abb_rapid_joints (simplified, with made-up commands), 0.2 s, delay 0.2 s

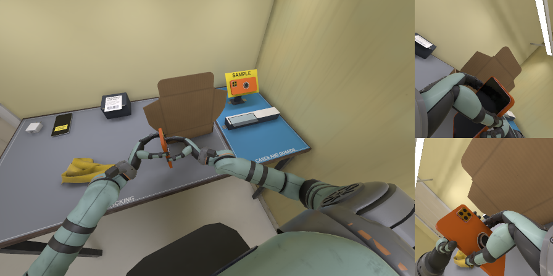R joints 12 39 -35 114 36 -4 91, 439 -59 135, 13 99 0, 99 -13 0, 69, tips 12 -1 104, 17 81 106, 3 82 105. L joints 24 25 -37 107 75 -19 57, 440 -48 170, -11 -99 1, -99 11 -1, 69, tips 13 1 105, 18 -80 106, 3 -81 105. Torso joints 272. Base. Camera 114 -35 574, 56 -30 -77, -43 -90 4
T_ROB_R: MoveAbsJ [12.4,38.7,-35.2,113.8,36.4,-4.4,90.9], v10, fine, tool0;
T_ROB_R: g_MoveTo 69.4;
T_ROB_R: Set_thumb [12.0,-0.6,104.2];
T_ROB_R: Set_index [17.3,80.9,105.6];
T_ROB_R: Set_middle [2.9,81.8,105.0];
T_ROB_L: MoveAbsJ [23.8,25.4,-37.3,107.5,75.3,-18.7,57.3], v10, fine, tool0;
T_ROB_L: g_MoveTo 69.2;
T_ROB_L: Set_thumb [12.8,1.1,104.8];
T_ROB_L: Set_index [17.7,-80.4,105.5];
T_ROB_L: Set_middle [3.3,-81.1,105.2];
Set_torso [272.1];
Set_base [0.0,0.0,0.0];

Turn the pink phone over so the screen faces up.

T_ROB_R: MoveAbsJ [12.3,38.9,-35.1,114.0,36.5,-4.3,90.9], v10, fine, tool0;
T_ROB_R: g_MoveTo 72.9;
T_ROB_R: Set_thumb [12.0,-2.7,104.1];
T_ROB_R: Set_index [17.3,83.4,105.5];
T_ROB_R: Set_middle [2.8,84.0,105.0];
T_ROB_L: g_MoveTo 54.5;
T_ROB_L: Set_thumb [13.9,-28.5,103.6];
T_ROB_L: Set_index [17.5,-60.6,105.5];
T_ROB_L: Set_middle [3.4,-71.0,105.1];
Set_base [0.0,0.1,0.0];
